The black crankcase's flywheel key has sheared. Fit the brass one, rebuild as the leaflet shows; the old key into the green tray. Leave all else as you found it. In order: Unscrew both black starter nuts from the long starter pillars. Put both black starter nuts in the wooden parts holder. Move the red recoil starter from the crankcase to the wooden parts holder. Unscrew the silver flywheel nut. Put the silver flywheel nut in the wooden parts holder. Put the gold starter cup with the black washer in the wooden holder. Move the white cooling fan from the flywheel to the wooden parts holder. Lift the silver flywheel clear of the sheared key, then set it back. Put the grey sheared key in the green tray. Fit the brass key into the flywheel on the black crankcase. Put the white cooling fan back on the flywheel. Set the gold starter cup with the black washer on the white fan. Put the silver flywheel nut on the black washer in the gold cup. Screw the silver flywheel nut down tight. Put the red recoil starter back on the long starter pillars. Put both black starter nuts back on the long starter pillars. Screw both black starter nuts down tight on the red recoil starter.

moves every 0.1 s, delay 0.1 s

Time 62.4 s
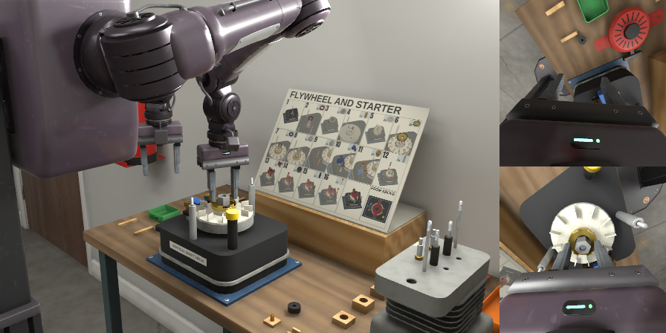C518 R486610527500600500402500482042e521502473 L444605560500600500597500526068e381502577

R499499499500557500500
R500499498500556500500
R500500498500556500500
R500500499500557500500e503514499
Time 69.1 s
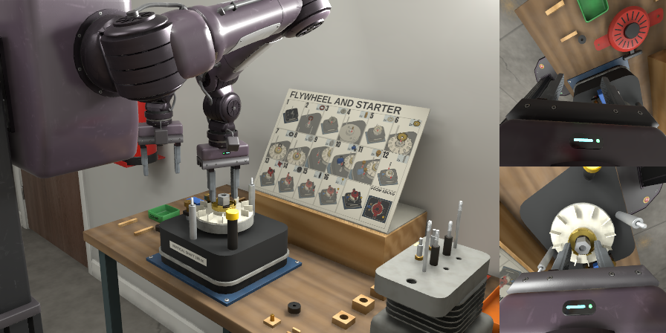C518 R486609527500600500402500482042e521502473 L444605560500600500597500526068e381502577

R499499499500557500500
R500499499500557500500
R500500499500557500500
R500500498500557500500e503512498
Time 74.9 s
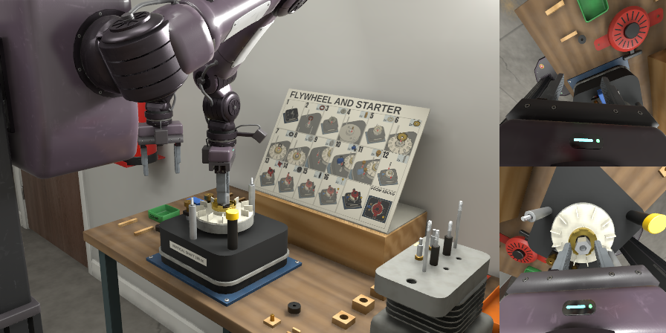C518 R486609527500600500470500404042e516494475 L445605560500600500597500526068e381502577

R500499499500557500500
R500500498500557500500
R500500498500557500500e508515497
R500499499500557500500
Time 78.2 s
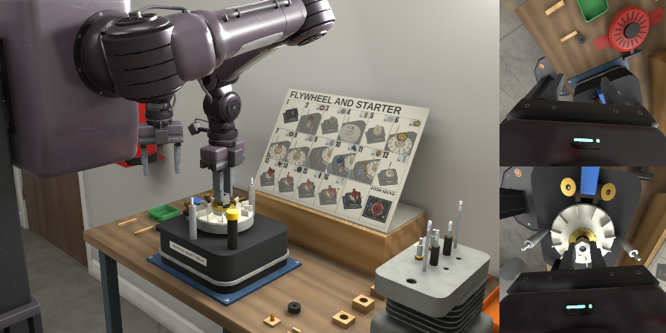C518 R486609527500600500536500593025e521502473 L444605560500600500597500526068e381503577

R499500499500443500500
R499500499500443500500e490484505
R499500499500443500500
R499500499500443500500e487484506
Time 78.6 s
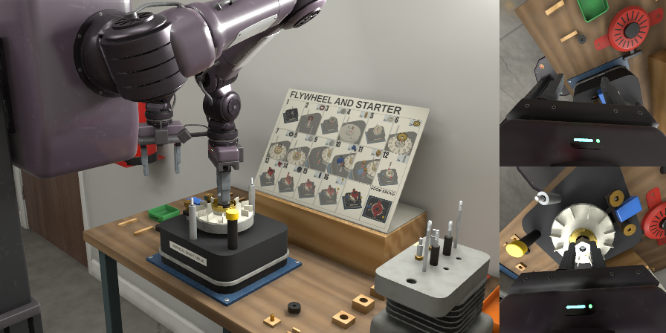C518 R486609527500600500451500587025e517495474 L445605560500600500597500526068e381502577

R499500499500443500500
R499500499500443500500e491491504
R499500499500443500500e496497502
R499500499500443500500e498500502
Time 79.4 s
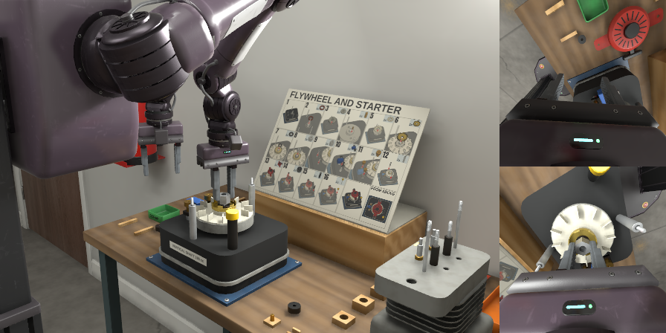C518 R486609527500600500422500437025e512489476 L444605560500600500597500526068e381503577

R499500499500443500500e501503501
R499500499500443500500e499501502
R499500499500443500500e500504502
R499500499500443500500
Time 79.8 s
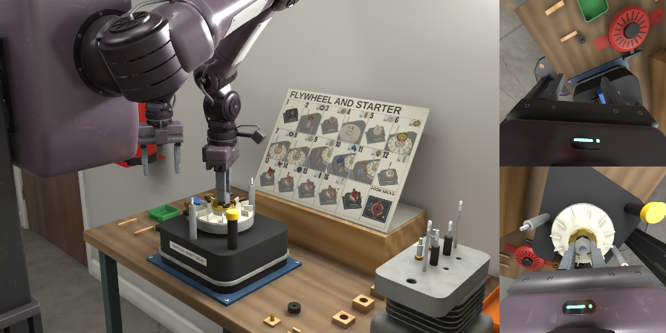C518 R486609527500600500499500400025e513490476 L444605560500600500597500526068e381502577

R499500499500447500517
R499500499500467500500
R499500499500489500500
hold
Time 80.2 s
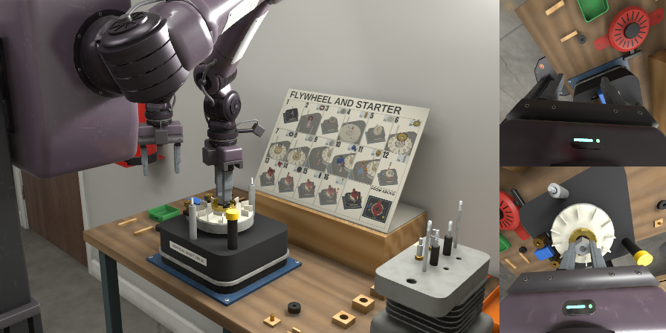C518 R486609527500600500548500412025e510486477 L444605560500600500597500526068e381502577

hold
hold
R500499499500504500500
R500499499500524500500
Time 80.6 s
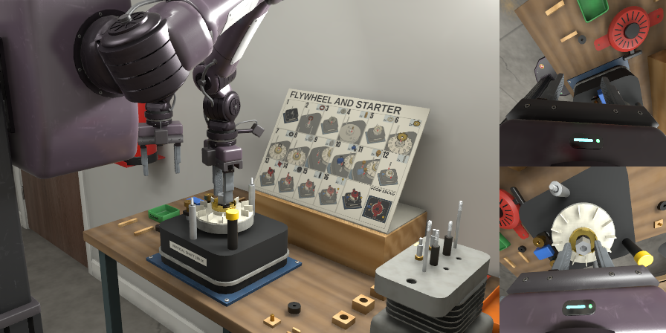C518 R485609527500600500546500411042e510487477 L444605560500600500596500526068e381502577

R501499498500546500500
R501499498500556500500
R501499498500557500500
R500500499500557500500
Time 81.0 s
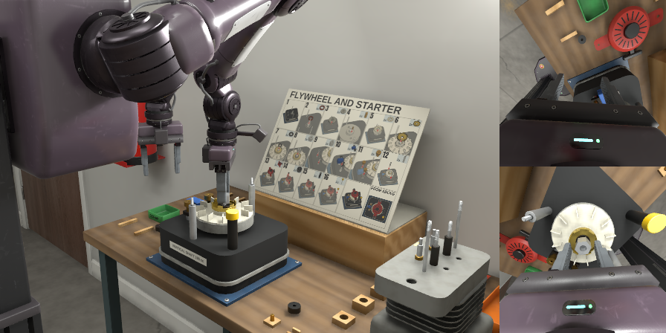C518 R486609527500600500470500405042e516493475 L445605560500600500597500526068e381502577

R500500499500557499500
R499499499500556499500
R499499498500556500500
R500499498500557500500
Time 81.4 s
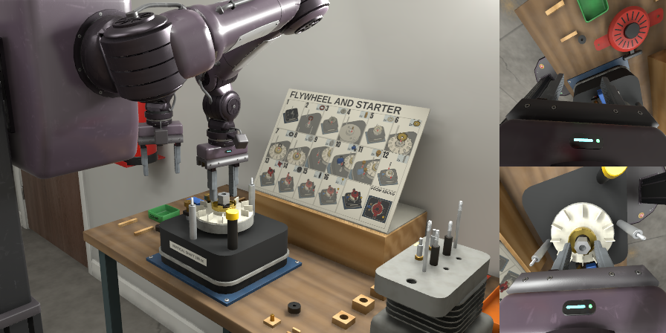C518 R486609527500600499408500461042e521501473 L444605560500600500597500526068e381502577

R501500498500557500500e506516498
R500500499500557500500
R499499499500557499500
R499499498500557499500
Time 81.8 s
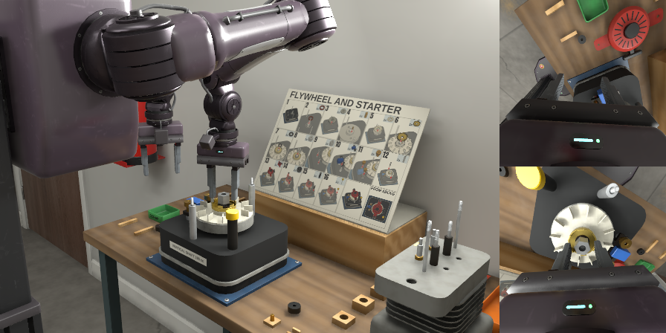C518 R486609527500600499411500546042e523508471 L444605560500600500597500526068e381502577

R500499498501557500500e502509498
R501500499501557500500e500502500
R500499499500557500500e499500501
R499499499500557500500e499501502
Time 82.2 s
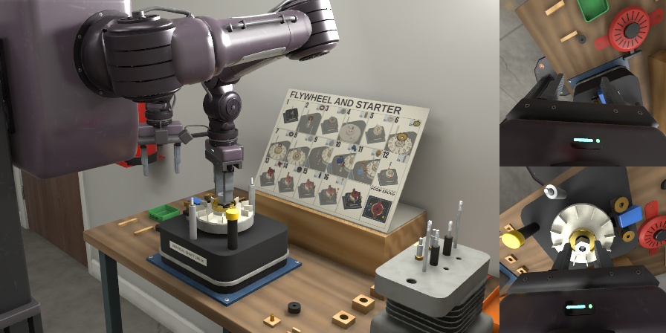C518 R486608527500600500478500598042e524510471 L444605560500600500597500526068e381503577

R499500498500556500500e500503501
R500499499500557500500e499499501
R500500498500557500500e500502500
R500499498500557500500e500500500
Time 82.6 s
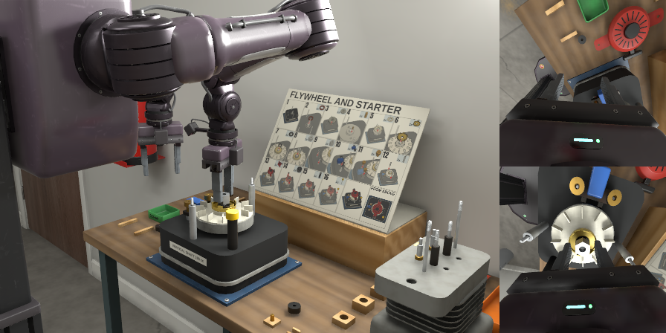C518 R486609527500600500560500580042e524511471 L444605560500600500597500526068e381503577

R500499498500557500500e500499500
R500499499500557500500e499499501
R500499499500553500474
R500499499500533500500
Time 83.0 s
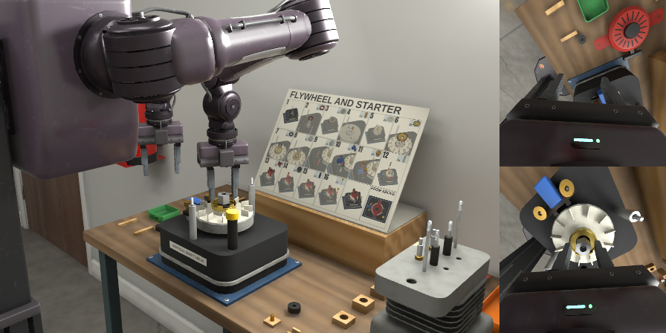C518 R486608527500600500600500507042e525511470 L444605560500600500597500526068e381503577

R500500498
hold
hold
hold
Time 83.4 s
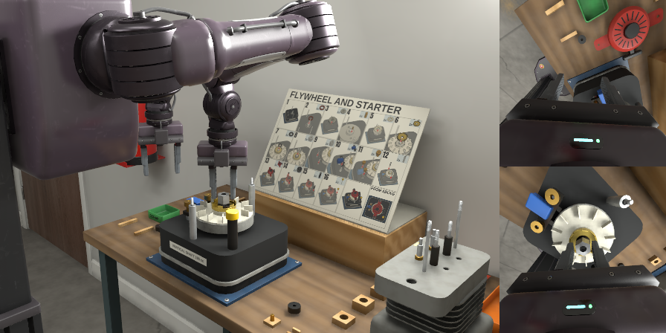C518 R486608527500600500600500497026e525512470 L444605560500600500597500526068e381503577

hold
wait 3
R499499498500476500500e498492502
R499499498500452500500
R499499498500444500500e495486504
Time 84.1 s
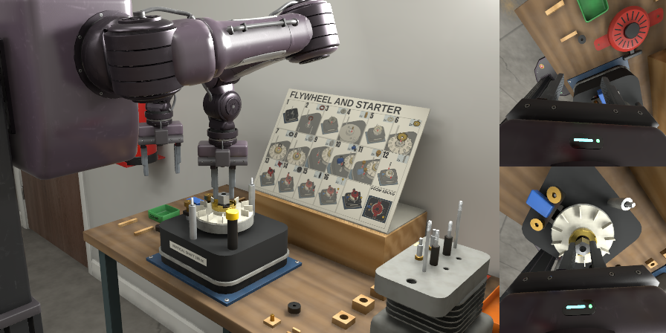C518 R486608527500600500597500523025e524509471 L445605560500600500597500526068e381502577

R499499498500443500500
R500499498500443500500e493484504
R500499498500443501500
R500499499500443500500
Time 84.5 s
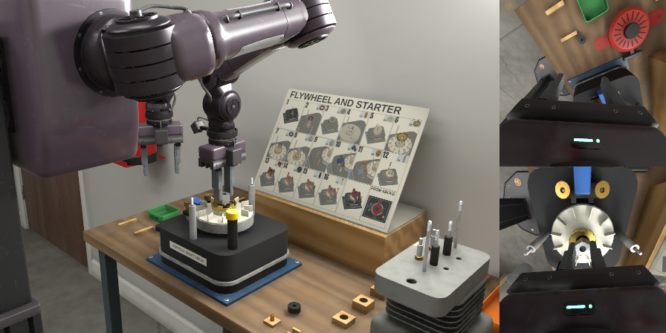C518 R486608527500600500546500589025e521503472 L444605560500600500597500526068e381502577

R500499499500443500500e491485505
R500499499500444500500
R500499499500444500500e488483506
R500499499500443500500
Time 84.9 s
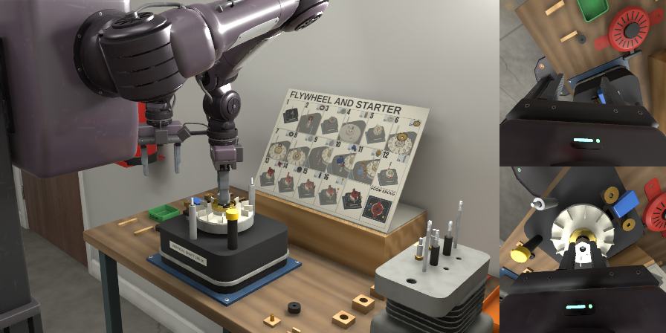C518 R486608526500600500462500592025e517495474 L444605560500600500597500526068e381502577

R500499499500443500500
R500499499500443500500
R500499500500443500500e491492504
R500499500500443500500e497499502
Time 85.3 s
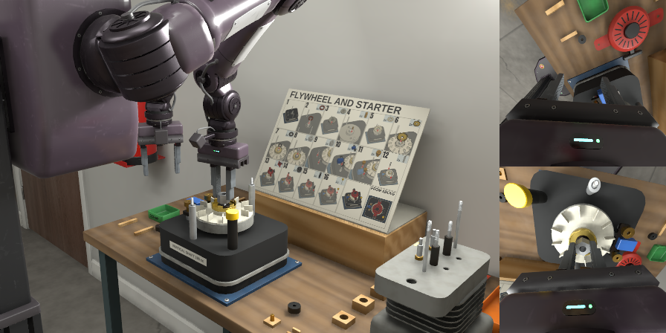C518 R486608526500600500405500530025e513489475 L444605560500600500597500526068e381502577

R499499500500443500500e498501502
R499499500500443500500e498501502
R499499500500443500500e500504502
R499499500500444500500e501503501
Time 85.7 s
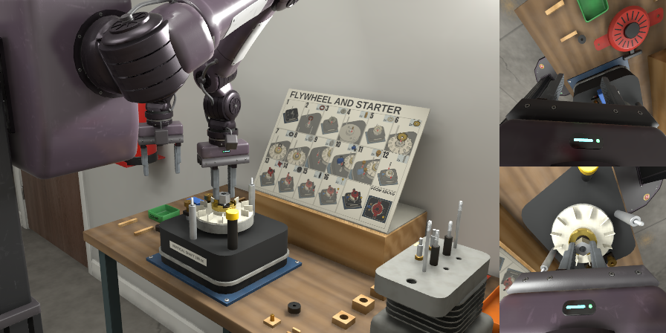C518 R486608526500600500416500446025e513489475 L445605560500600500597500526068e381502577

R499499500500444500500e498500502
R499499500500443500500e498500502
R498499499500443500500e499500501
R498499499500443500500e499500501
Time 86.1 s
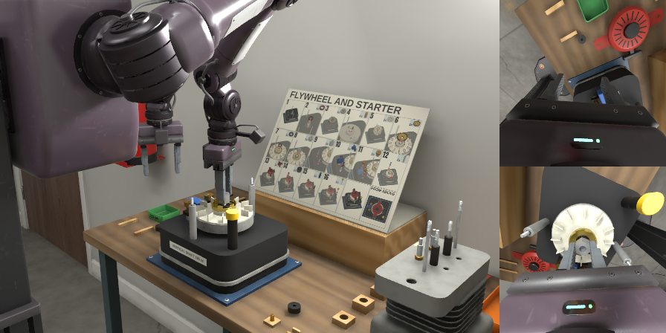C518 R486608527500600500486500401025e512489476 L445605560500600500597500526068e381502577

R499499499500447500500
R499498499500467500500
R499497499
R499497499
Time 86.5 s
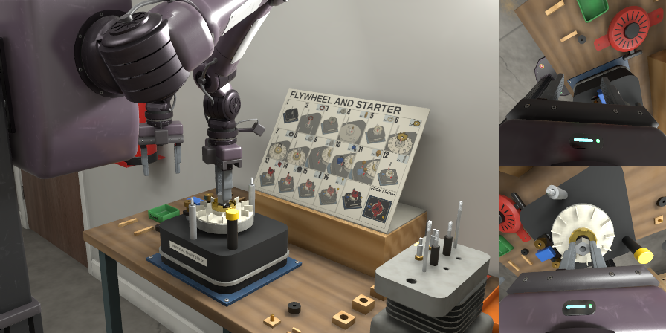C518 R486608527501600500547500412025e510487476 L444605560500600500597500526068e381502577

R499498499500500501500
hold
hold
R499491499
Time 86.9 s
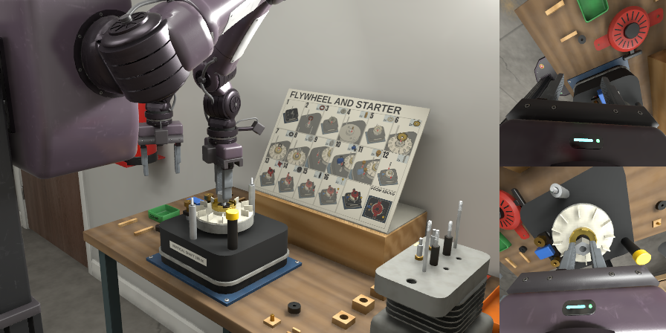C518 R486608527500600500547500412025e510487476 L444605560500600500597500526068e381502577

R500481498501502500500
R502469494501508500500
R506460487500516500500
R512456477500523500500
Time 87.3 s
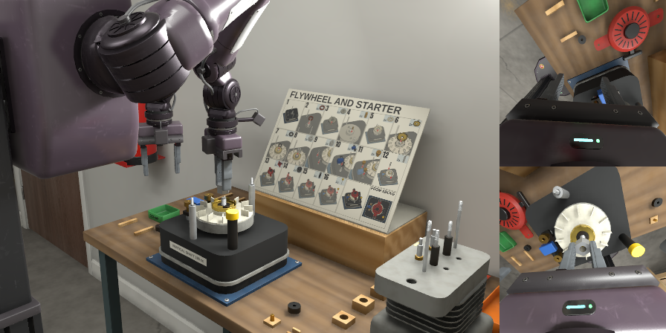C518 R486598526500600501539500408025e512479468 L444605560500600500597500526068e381502577

R519458467499527500500
R525466458499528500500
R528478453500528500500 L501499498
R529496451500528500500 L505499494
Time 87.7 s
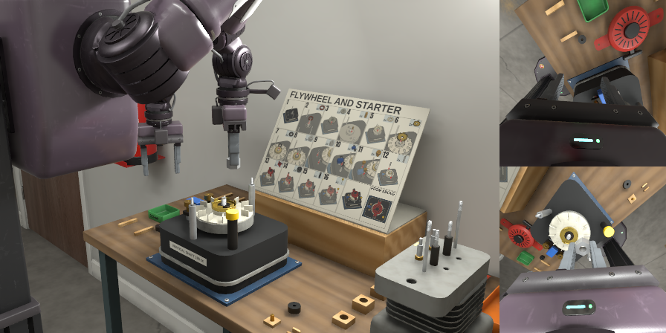C518 R496581510500600500499500400025e521473446 L444605560500600500597500526068e381502577

R528513452499528500500e531528454 L512499489
R524530458499528500500e535547464 L523498481
R520543466500528500500e528549475 L533498473
R515551475500528500500e521548485 L539497467
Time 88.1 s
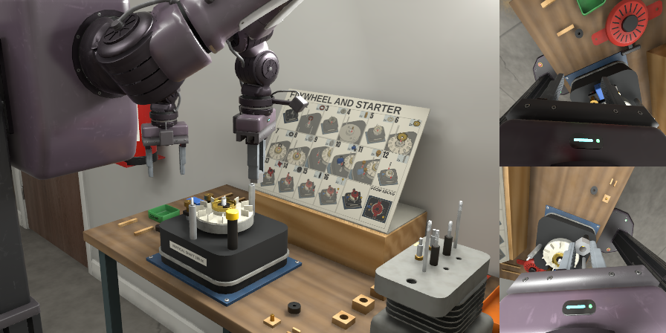C518 R507589491500600500457500410025e534489429 L452604554500600500597500526068e393502577

R510555481500528500500e516552492 L541497464
R507556486500528499500e512552496 L542497464
R504556490500528499500e508549498 L541496465
R502555494501527500500 L538496467
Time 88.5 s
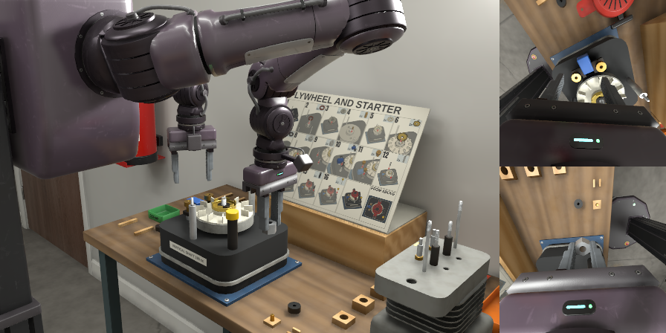C518 R512614484500600499423500436025e540512426 L471603538499600500596501526068e416502570

R501551496501524500500 L534497470500499499500
R499544498500519499500 L525498479
R498538500500514499500 L514499488
R498533501501508500500 L505499495
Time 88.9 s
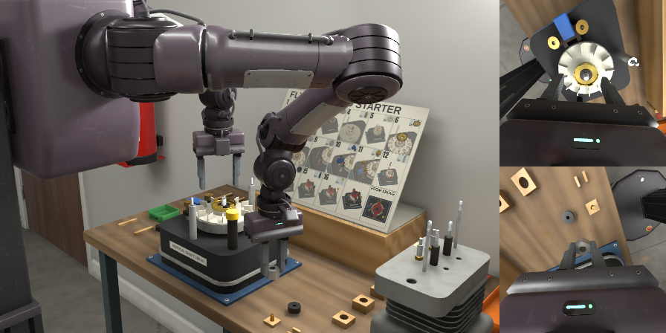C518 R513637482500600499406500466025e540524430 L485602527500600500596500527068e428504563

R498529501
R499521500e497517504
R499512500e498513500
Re499506499
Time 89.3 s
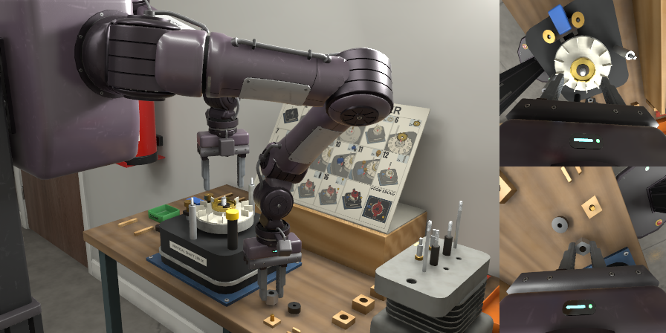C518 R512648482500600500405500470025e539531431 L486602526500600500596500527068e429504563

hold
hold
R499501499
hold
hold
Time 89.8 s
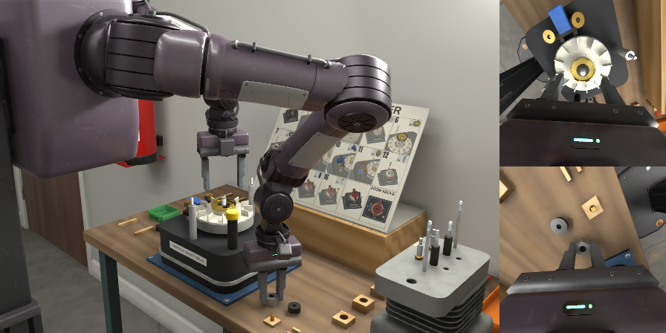C518 R512649482500600500405500470025e539532431 L486602526500600500596500527068e429504563

L498500500
L498500501
hold
hold
hold
R499499500
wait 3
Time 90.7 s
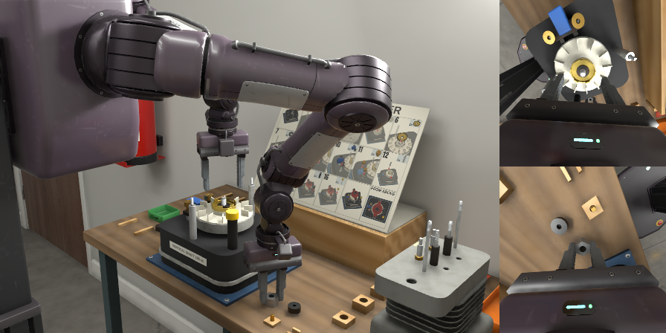C518 R513649482500600500405500470025e539532430 L486603526500600500596500527068e428504563

R499499500500500500517 L498499500
hold
hold
hold
hold
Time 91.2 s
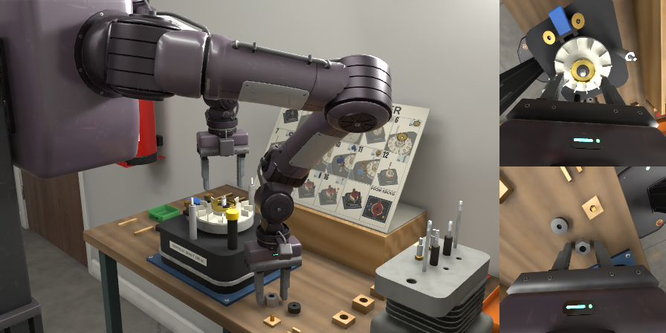C518 R513649482500600500405500470042e539532430 L486602527500600500596500527068e428504563

hold
R499496500 L498501500
R499489499 L498506500500501500500
R498480500500502499500 L499513500
R498468500500506500500 L499520500
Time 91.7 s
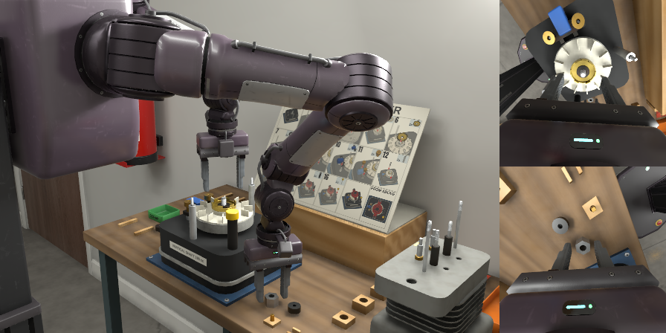C518 R513645482500600500405500470042e539529429 L485605527500600500596500526068e429505563

R499462500499517500524 L499521501
R499464500499535500500 L498517500
R499468500500549500500 L499511500500500499480
R500469500500555500500e500492491
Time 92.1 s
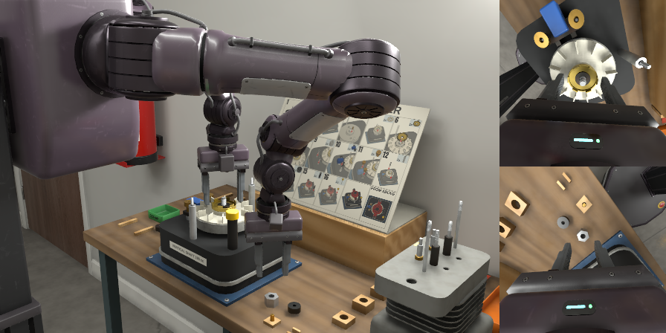C518 R513630482500600500400500509042e540525423 L486613527500600500597500526068e430510563

R500468500500557500500e500489494 L498500500
R500467501499558500500
R501467502499557500500e501488497
R502468502500557500500e500477500 Le501500499
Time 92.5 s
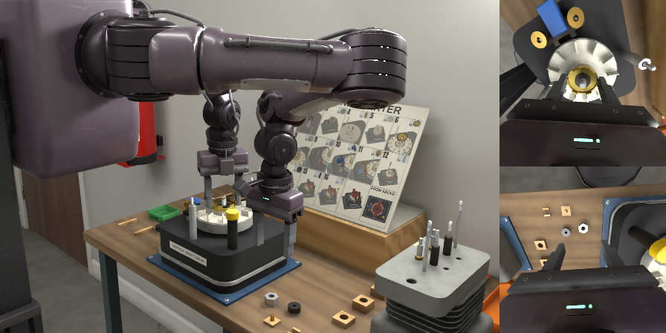C518 R513616483500600500442500582066e540520419 L486614527500600500597500526057e430510563

R503469502500557500500e499472500
R505470503499555500500e499474500
R508477505499551500500e498478504
R511492506500545500500e499489504
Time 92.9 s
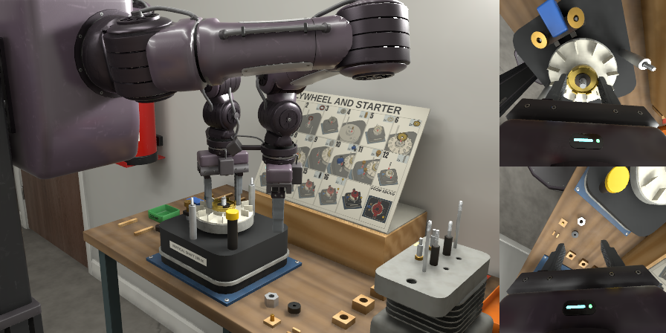C518 R516603484500600500523500597066e539508419 L486614527500600500597500526057e430510563

R510504505500537500500
R506509503500527500500
R502508501500517500500
R499504500500508500500
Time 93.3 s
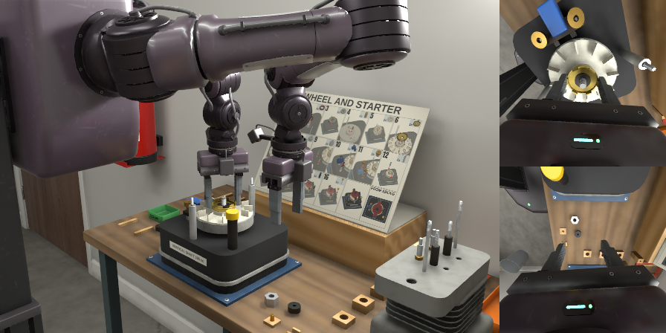C518 R520604486500600500567500574066e539510420 L486614527500600500597500526057e430510563

R498500500
hold
hold
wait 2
R498499501
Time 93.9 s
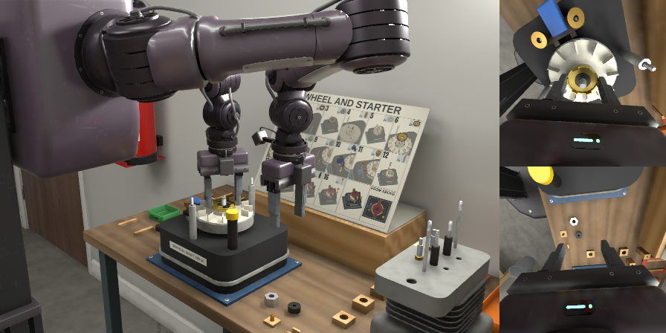C518 R520605486500600500570500571066e539510420 L486614527500600500597500526057e430510563

R497499501
hold
hold
L498494500
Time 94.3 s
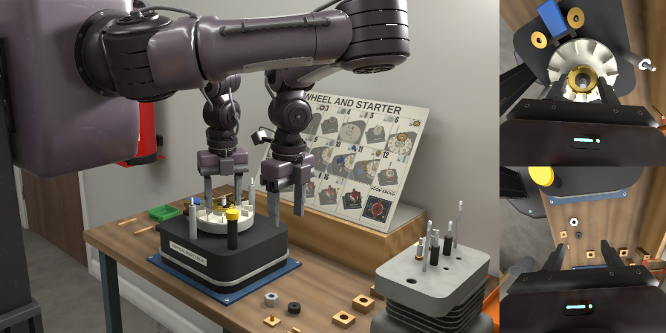C518 R520605486500600500570500571066e539510420 L486614527500600500597500526057e430510563

L498488500
L498483500
L498480500
L497477501
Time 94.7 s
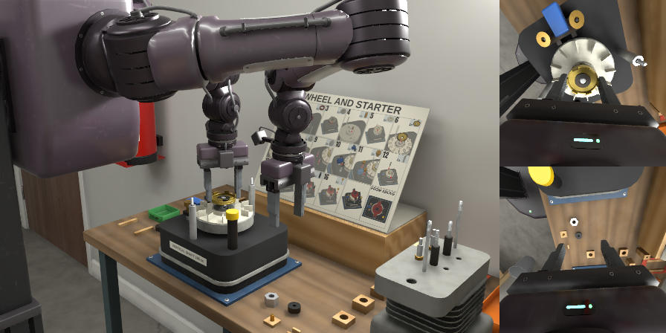C518 R520605486500600500570500571066e539510420 L485607527500600500597500526057e429507563

L494476503500498500500
L484476509500495500500
R498499501 L472476516500493500500e472478511
R494495505 L462482521500493500500e464476513
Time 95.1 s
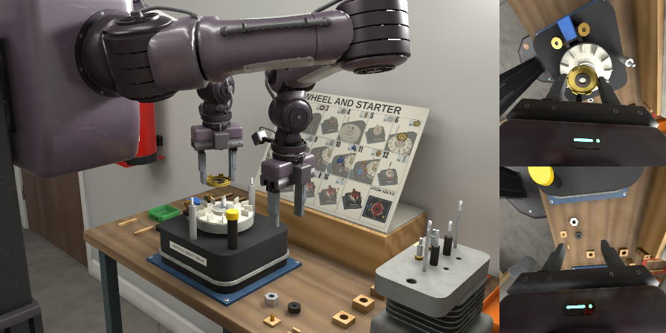C518 R520605486499600500570500571066e539510420 L479597531500600500595499532057e420499567

R489490510 L457489524500492500500e458486516
R480488522e498486532 L455499525499491501500e457498516
R471489534e495482547 L457507525500492501500
R466491541499500499500e492486555 L464512522500493500500
